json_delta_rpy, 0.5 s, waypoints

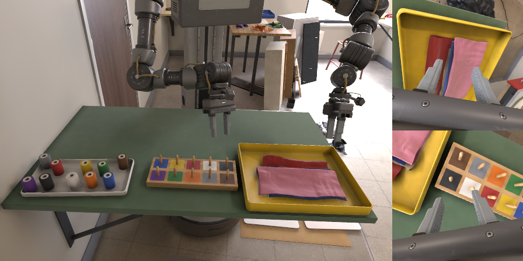R 471 -127 145, 41 -5 -91, 26 -95 16, 48. L 598 252 137, 39 -20 -90, 84 -31 44, 50. Base. Camera 1175 -445 664, -79 26 -55, 30 95 1

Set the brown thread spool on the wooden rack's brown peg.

{"right": {"position": {"x": -56.9, "y": -193.7, "z": -10.2}, "rotation": {"roll": 9.1, "pitch": 3.2, "yaw": -33.8}}, "left": {"position": {"x": -0.1, "y": 0.0, "z": 0.0}}, "base": {"forward": 0.1, "left": 0.0, "turn_left": 0.0}}
